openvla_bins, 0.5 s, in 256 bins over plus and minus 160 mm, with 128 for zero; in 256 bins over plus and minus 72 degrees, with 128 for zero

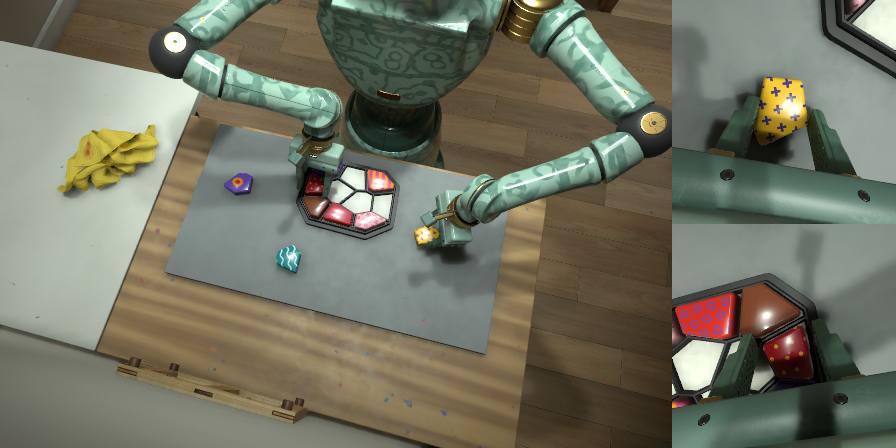R -53 -85 1120, -11 70 70, -95 -27 13, 52. L 215 19 1100, -31 32 89, -6 -95 32, 47. Base. Camera 1097, -3 -32 -95

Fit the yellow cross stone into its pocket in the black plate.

128 127 122 128 128 129 109 128 126 123 128 128 128 97 128 128 128
